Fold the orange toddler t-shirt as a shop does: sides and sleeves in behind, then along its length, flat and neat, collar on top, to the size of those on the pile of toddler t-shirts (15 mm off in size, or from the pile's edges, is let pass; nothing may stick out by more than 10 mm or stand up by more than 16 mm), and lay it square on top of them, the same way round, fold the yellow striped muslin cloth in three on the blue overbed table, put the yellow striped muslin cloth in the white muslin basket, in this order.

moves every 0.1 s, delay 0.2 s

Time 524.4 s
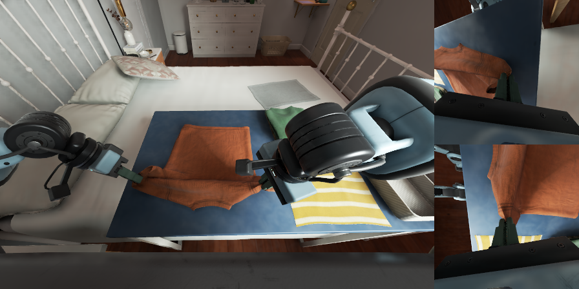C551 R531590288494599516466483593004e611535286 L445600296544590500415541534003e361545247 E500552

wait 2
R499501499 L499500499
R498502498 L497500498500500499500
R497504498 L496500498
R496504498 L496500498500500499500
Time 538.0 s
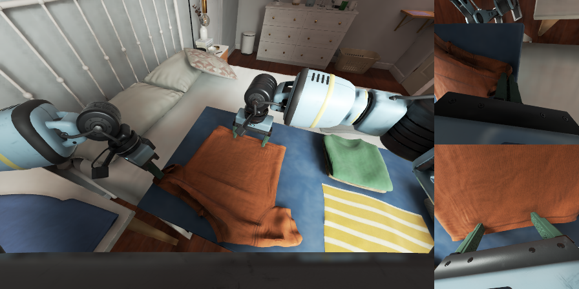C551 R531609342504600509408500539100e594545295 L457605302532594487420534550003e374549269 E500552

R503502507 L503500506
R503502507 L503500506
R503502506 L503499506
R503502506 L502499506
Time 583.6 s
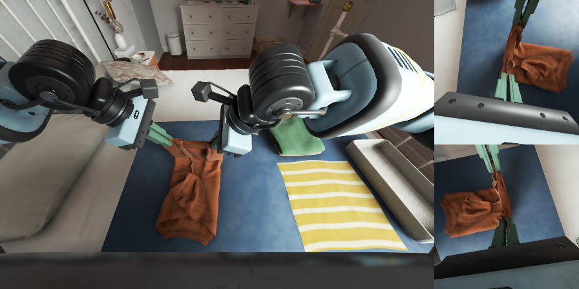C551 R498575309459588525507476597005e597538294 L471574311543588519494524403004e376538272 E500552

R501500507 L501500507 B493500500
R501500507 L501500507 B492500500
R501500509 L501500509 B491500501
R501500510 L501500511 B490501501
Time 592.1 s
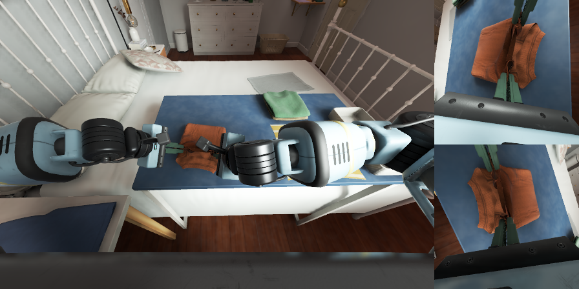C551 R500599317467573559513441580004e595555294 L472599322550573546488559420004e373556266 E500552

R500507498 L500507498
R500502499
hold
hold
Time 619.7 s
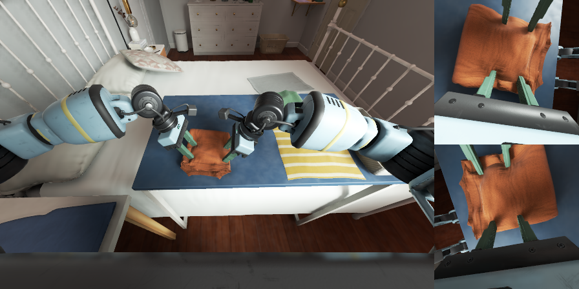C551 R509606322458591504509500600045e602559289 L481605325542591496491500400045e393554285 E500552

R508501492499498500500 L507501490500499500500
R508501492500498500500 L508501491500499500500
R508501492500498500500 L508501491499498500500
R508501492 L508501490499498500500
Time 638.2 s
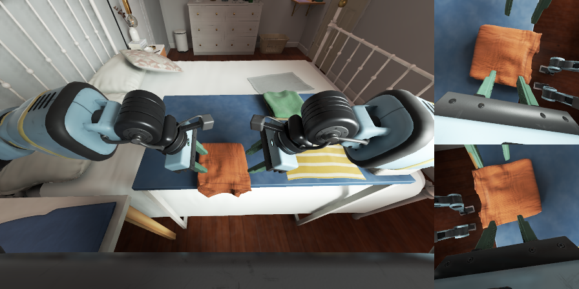C551 R524592306458589515499483599045e621552278 L493592306542589516501517401045e393548286 E500552

L500500499 B477491501
B464487502
B459485502
B464487501
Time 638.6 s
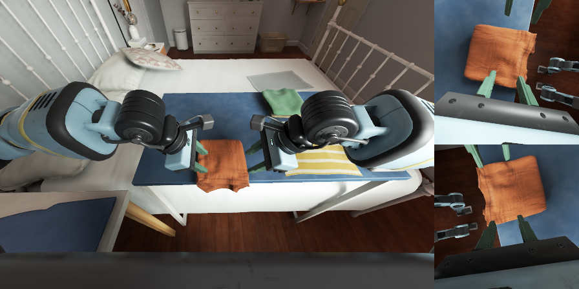C551 R524592306458590515499483599045e621552277 L493592306542589515501517401045e393548286 E500552

B477491501
hold
hold
hold
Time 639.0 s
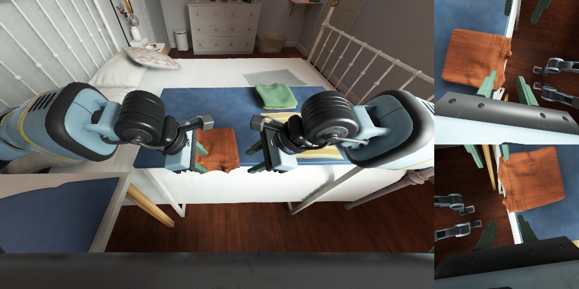C551 R524592306458589515499483598045e621552279 L492592306542589516501517402045e393548287 E500552

hold
hold
hold
hold
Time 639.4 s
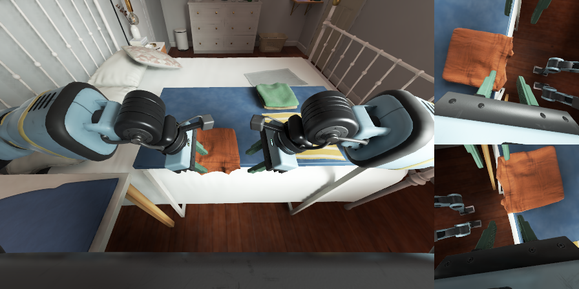C551 R524592306458589515499483599045e621552278 L493592306542589516501517401045e393548286 E500552

R499501500502500500533 L499501500502500500533
R498501500504500500500 L497502500503500500500
R497502500504500500500 L496502500504500500500
R496503500505500500500 L496503500506500500500
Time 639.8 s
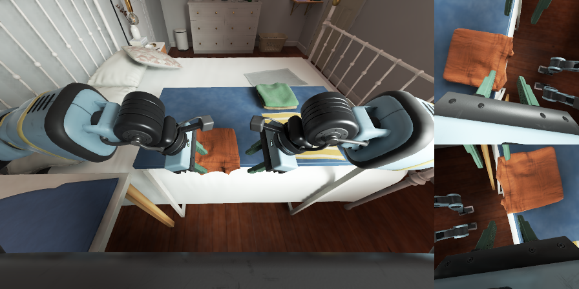C551 R524592306458589518499480598060e621552278 L492592306542589518501519402061e392549286 E500552

R496504500506500500500 L496504500507500500500
R496504500507500500500 L495504500507500500500
R496504501508501500500 L495505501507500500500
R496505501509501500500 L495506501508500500500
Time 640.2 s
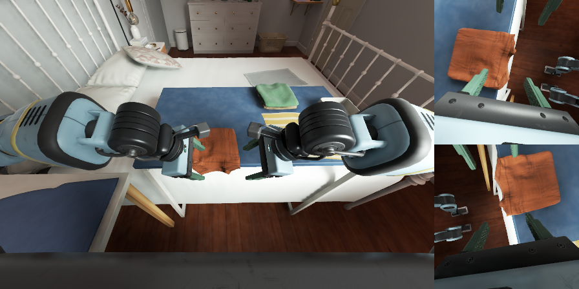C551 R522594306458587525498472596078e620554278 L490593306542587526501529404078e390550284 E500552

R495505500509500500500 L495506501509500500500
R495505501509500500500 L495506501509500500500
R495506501510500500500 L495507501509501500500
R495507501510500501500 L495507501510500500500
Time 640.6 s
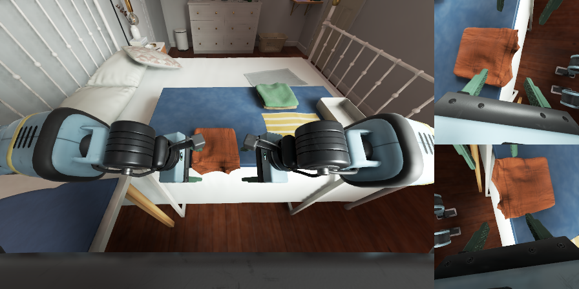C551 R520596306458583537499459591078e619557278 L488596306542583537501541409078e388552282 E500552

R495507501510500500500 L495507501510500500500
R495507502509500500500 L496508502510500500500
R495508503509500500500 L496509503510500501500
R496509503509500500500 L496510503509500501500
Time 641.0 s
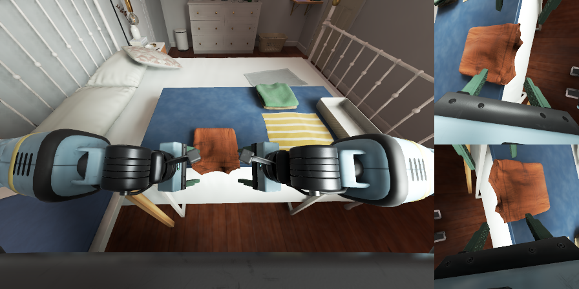C551 R518599307457576548499446584078e618562278 L486599307542576549501554416078e385557279 E500552

R496508504509500500500 L497509504509500500500
R496508504509500500500e496509500 L497509505509500500500e498509495
R498508505508501500500 L498510505508500500500
R500508506506501500500 L500509506507500500500
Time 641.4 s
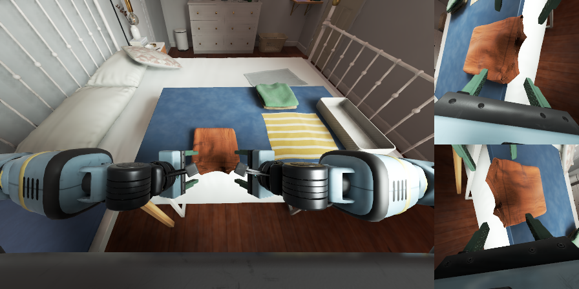C551 R516602308457569558499435576078e616567277 L485603308542569559500565424078e384562277 E500552

R500509507505500500500 L500509507505500500500e499514494
R500508508504500500500 L500508509503500500500e500516493
R500505509503500500500 L500505510502500500500
R500503509 L500502510502500500500
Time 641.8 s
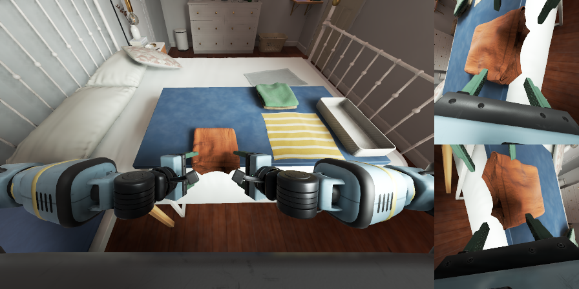C551 R515606311457564564500429571078e616570276 L484607311542564564500571429078e384567274 E500552

R501501509 L500500509
R500500509 L500500509
R500500509 L500500509
R500500507 L500500508
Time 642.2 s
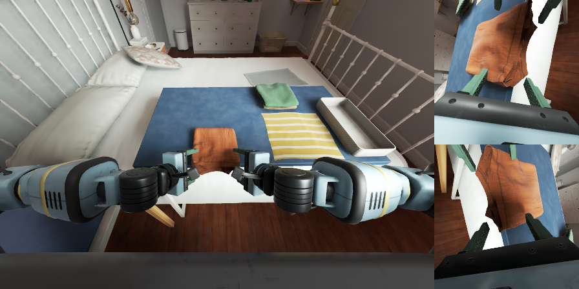C551 R516607315457563565500428570078e616570276 L484607316542563565500572431078e384568274 E500552

R500499504
hold
L500500500
hold
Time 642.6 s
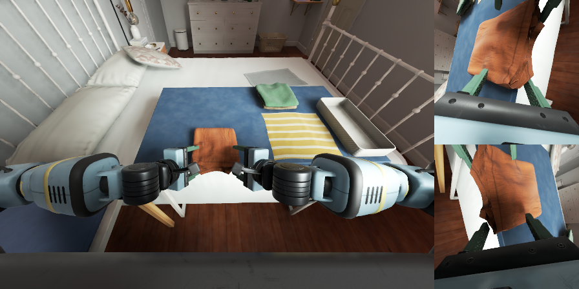C551 R515606317457563565500428570078e616569277 L484607318542563565500572431078e385567275 E500552

hold
R500499500 L500498500
R499497501 L500496500
R499495501 L500495501
R499495501 L500495502
R499495500 L500494501
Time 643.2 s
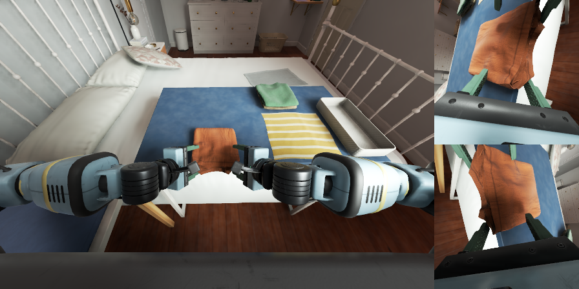C551 R515605318457563565500428570078e616569277 L485606318542563565500572430078e384567275 E500552

R499495500501500500500 L500494501
R499494501 L499494501
R499493501 L500493501
R500493501 L500493501
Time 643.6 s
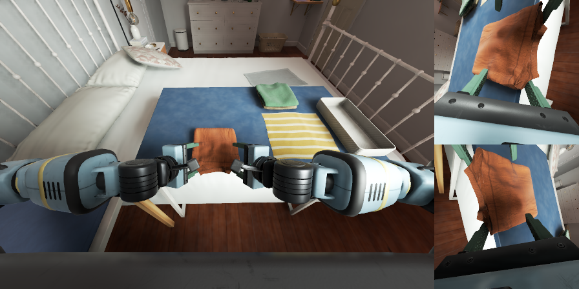C551 R515603318457563565500428569078e615568278 L484604318542563565500572431078e384565275 E500552

R500493501 L500493501
R500493501 L500493501
R499492501 L500492500
R499493501 L500493500
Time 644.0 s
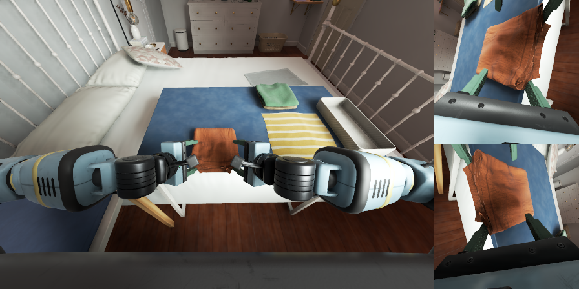C551 R515600318457563565500428569078e615566278 L484601319542563565500572431078e384564276 E500552

R499494501 L500493502
R499495503e500493503 L501494503
R499497504 L501496503
R500500504 L501499503
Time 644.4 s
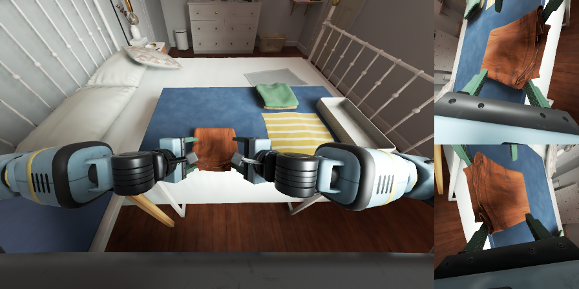C551 R514597319457563565500428569078e615564280 L484598319542563565500572431078e384562277 E500552

R500502503 L501501503
R500503504 L501503504
R499504504 L500504504
R500504502
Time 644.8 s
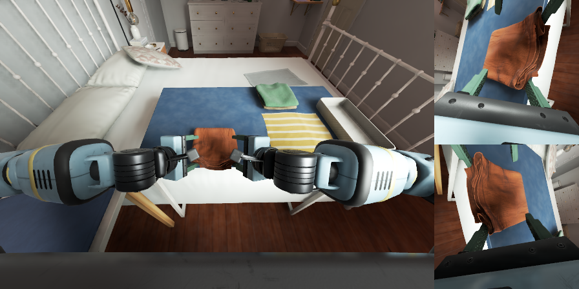C551 R514598321457563565500428569078e614564280 L485598321542563565500572431078e385562277 E500552

hold
hold
hold
R500500498 L500500498
R500500496 L500501496
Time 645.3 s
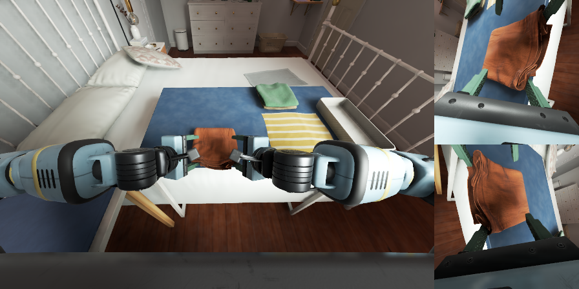C551 R514599321457563565500428569078e614565280 L485598321542563565500572431078e385562277 E500552

R501500494 L500501494
R502501494 L500501493
R501502493499499500500 L499502493e499500499
R501502493 L499503493e499500499
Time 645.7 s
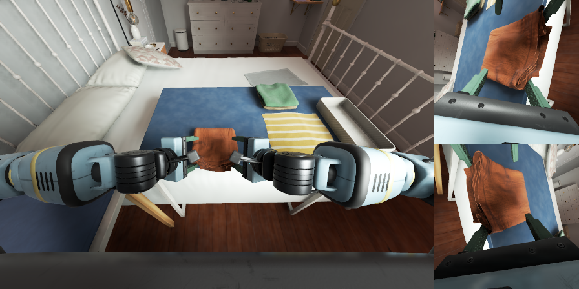C551 R514599319457563565500428569078e615565279 L485599319542563565500572431078e385563277 E500552

R501503493500500500500 L500504493e500502499
R501504492 L500505493
R500505491 L500505492
R500505492 L500505492
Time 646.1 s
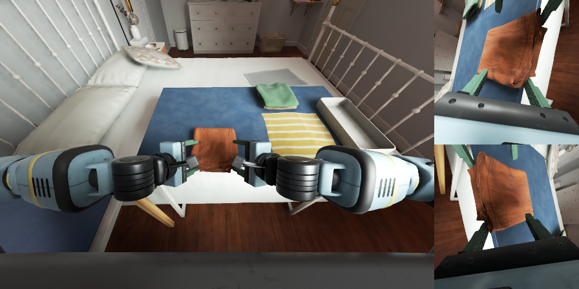C551 R515600316457563565499428570078e616566278 L485600316542563565500572431078e384564276 E500552

R500504492 L500504491
R500503491499499501500 L501503491499500499500
R499502491 L502502492499501499500
R498502492500499501500 L502502492500501499500
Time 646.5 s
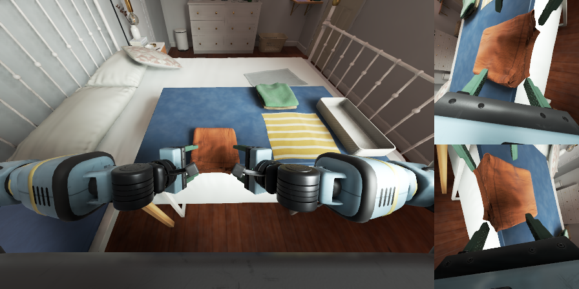C551 R515602312457563565499428570078e616568277 L485602313542563565500572430078e384566275 E500552

R498503494500499501500 L502503494500501499500
R497503496499498501500 L503502495500501499500
R496502497499498501500 L504502496499502498500
R496502497500499501500 L504502496499502498500
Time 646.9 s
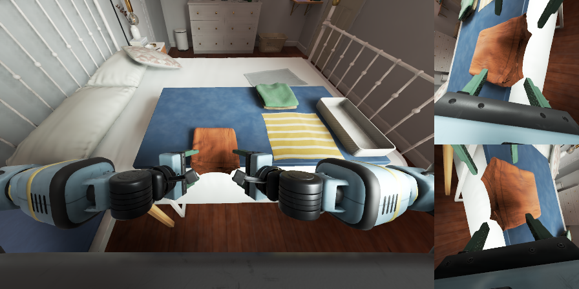C551 R514603309455563563499429570078e616569276 L486603310544563564501571430078e384567274 E500552

R495502498500499502500 L504502498
R495502498500498502500 L505502498500501499500
R495502499 L505502499500502498500
R495502500500499501500 L504501499
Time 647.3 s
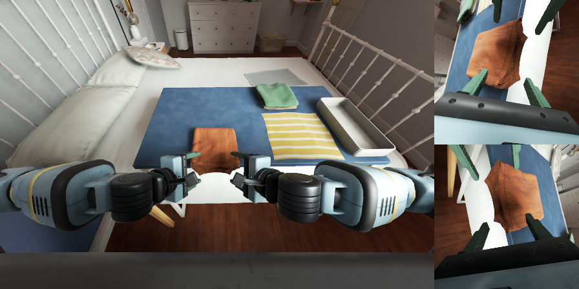C551 R512603308452562562499429571078e616571276 L487604308547562563501571429078e384568274 E500552

hold
R499500500 L501500500
hold
hold
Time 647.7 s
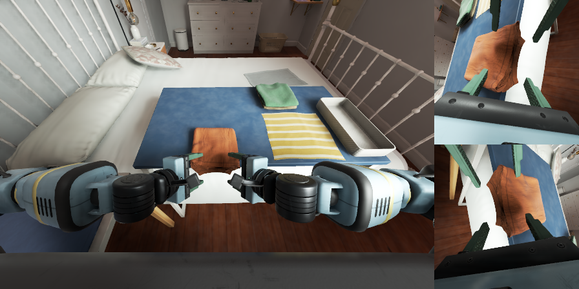C551 R511604308450561561499429571078e615572276 L489604308549561562501571429078e385569274 E500552

R500501500499500500494 L500501500500500500494
R500503500 L500503501
R500504501500500500494 L499504501499500500494
R500505501500500500494e499499501 L499505501499500500494
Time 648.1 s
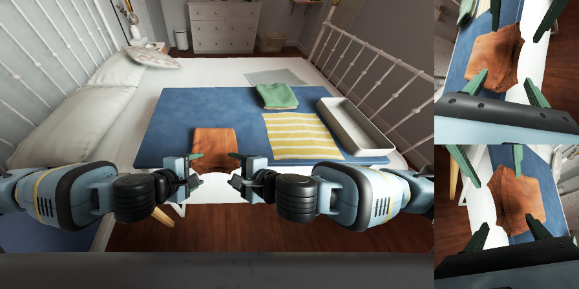C551 R511604308450562561499430571072e615572276 L489604308549561562501571429072e385569274 E500552

R500505501 L499505501
R499505500499500500500 L500506500
R499507499e498521490 L501507500499501500500e500518490
R500508500e497539478 L501507500e501531482
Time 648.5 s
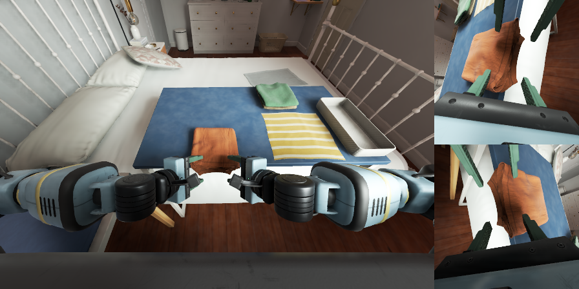C551 R511606308450562561499430571066e615572276 L488606308549562562501570429066e384570273 E500552

R500508500e493550468 L500508499e503535478
R500507500e487554461 L500507499e505535477
R500506499e480557456 L500507500e507534476
R502507500e475552454 L499506500e508532476
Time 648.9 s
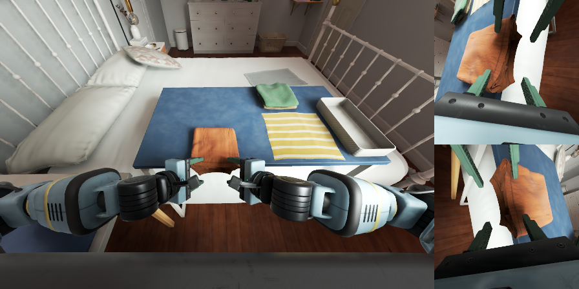C551 R510609308450562560499430572066e612592264 L489610308549562561500570428066e386584265 E500552

R503507500500501500500e481534466 L499505499e508527479
R503505500e489516482 L500505499e508521483
R501502500499500499500e495506494 L500504500e505512490
Le502504496
